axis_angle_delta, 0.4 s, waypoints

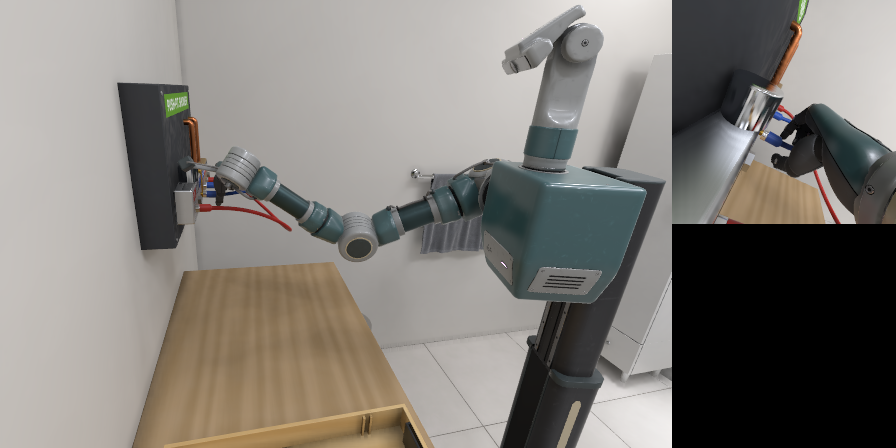R 733 -250 366, 33 -42 -85, 23 -83 50, 15, tips 15 26 125, 15 68 125, 7 44 72, -10 40 66, -21 39 59. Base. Camera 418 647 635, 0 -94 -34, -100 -3 6

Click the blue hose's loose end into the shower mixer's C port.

position: 0.1 0.1 0.2; rotation: 0.19 -0.80 0.56 4.8; gripper: 1.4; thumb: 0.0 0.0 0.0; index: 0.0 -0.1 0.0; middle: 0.0 0.0 0.2; ring: 0.0 0.0 -0.1; little: 0.0 0.0 0.0
base: 0.0 0.0 0.0
